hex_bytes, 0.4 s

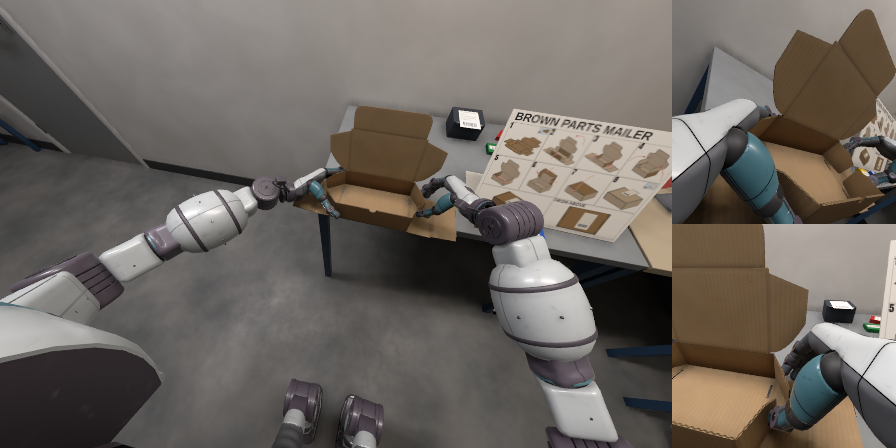R 270 543 429, -47 83 29, 31 -15 94, 55, tips 20 20 155, 28 94 154, 6 96 154. L 30 569 483, 89 34 -30, -32 2 -95, 119, tips 20 26 145, 33 -142 146, 6 -139 153. Base. Camera 1381, 0 84 54, 100 0 0

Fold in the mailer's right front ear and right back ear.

8F97EE8907ED77C7C8B0880584E7DF80081E8037FA7FA8018008008008008008000008158267F47EA8368118157FE7F7800800800
